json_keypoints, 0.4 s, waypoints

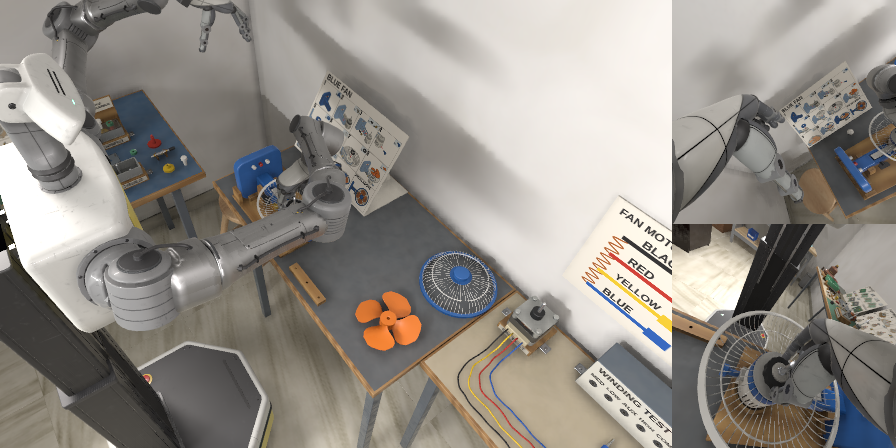R 543 97 933, 0 1 -100, -98 18 0, 29, tips 13 19 134, 17 82 135, 7 47 78, -11 44 69. L 529 384 1315, 0 0 -100, -100 0 0, 104, tips 9 10 133, 25 -112 135, 7 -113 135, -11 -113 131. Base. Camera 122 -718 1959, 36 52 -77, 83 -56 1
{"right": {"points": [543.2, 95.5, 1053.5, 567.3, 92.4, 933.4, 518.9, 101.3, 933.5], "thumb": [13.4, 18.9, 133.8], "index": [16.7, 81.5, 134.8], "middle": [6.5, 47.1, 77.9], "ring": [-10.6, 43.7, 68.7]}, "left": {"points": [529.0, 384.2, 1434.5, 466.9, 384.1, 1314.7, 590.6, 384.1, 1314.4], "thumb": [8.8, 9.9, 133.1], "index": [24.9, -112.5, 134.8], "middle": [6.5, -112.6, 135.3], "ring": [-11.4, -113.3, 131.3]}, "base": [0.0, 0.0, 0.000]}

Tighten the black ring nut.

{"right": {"points": [543.5, 96.2, 1052.2, 553.4, 81.6, 932.3, 534.5, 109.2, 932.1], "thumb": [14.4, 29.9, 132.8], "index": [17.7, 70.5, 133.8], "middle": [6.5, 47.2, 72.8], "ring": [-10.6, 43.7, 64.3]}, "left": {"points": [529.1, 384.5, 1434.3, 467.1, 384.4, 1314.3, 590.8, 384.4, 1314.2]}, "base": [0.1, 0.0, 0.000]}
